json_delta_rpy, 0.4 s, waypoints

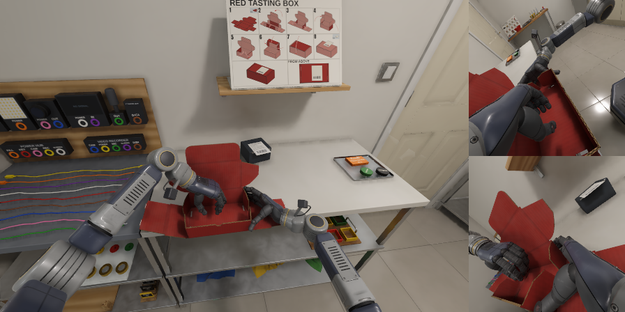R 539 -91 867, -2 99 -13, 100 3 5, 96, tips 14 -34 109, 21 126 110, 4 127 110, -13 123 111, -29 119 90. L 527 19 883, -8 -2 -100, -3 100 -2, 26, tips 15 -27 124, 21 -68 125, 4 -68 125, -12 -69 122, -28 -71 109. Base. Head -7 36. Camera 121 -11 1396, 81 -10 -58, -12 -99 0

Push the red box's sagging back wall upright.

{"right": {"position": {"x": -1.0, "y": -0.2, "z": -0.7}, "rotation": {"roll": 0.2, "pitch": 0.0, "yaw": 0.1}, "thumb": {"thumb_x": 0.0, "thumb_y": 2.1, "thumb_z": 1.1}, "index": {"index_x": -0.2, "index_y": -2.1, "index_z": 1.4}, "middle": {"middle_x": 0.0, "middle_y": -0.8, "middle_z": 0.8}, "ring": {"ring_x": 0.0, "ring_y": -1.0, "ring_z": 1.0}, "little": {"little_x": -0.1, "little_y": -0.4, "little_z": 0.4}}, "left": {"position": {"x": -10.6, "y": 56.3, "z": 87.7}, "rotation": {"roll": -8.1, "pitch": -2.8, "yaw": 3.6}, "grip": 0.31, "thumb": {"thumb_x": -0.1, "thumb_y": 2.2, "thumb_z": -0.4}, "index": {"index_x": 0.0, "index_y": -1.8, "index_z": 0.2}, "middle": {"middle_x": 0.0, "middle_y": -1.9, "middle_z": 0.0}, "ring": {"ring_x": 0.0, "ring_y": -1.6, "ring_z": 0.0}, "little": {"little_x": 0.0, "little_y": -1.7, "little_z": 0.0}}, "base": {"forward": -0.1, "left": -0.1, "turn_left": 0.0}}
